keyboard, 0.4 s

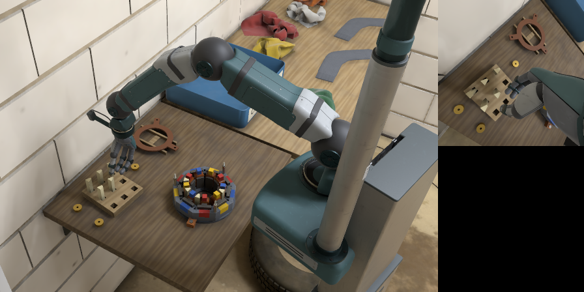R -258 1099 1051, -30 80 -52, 41 60 69, 25, tips 15 27 124, 24 66 125, 6 67 125. Base. Camera 1214, 3 68 73, 100 -5 0

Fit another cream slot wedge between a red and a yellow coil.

> a12 f8 w1 e4
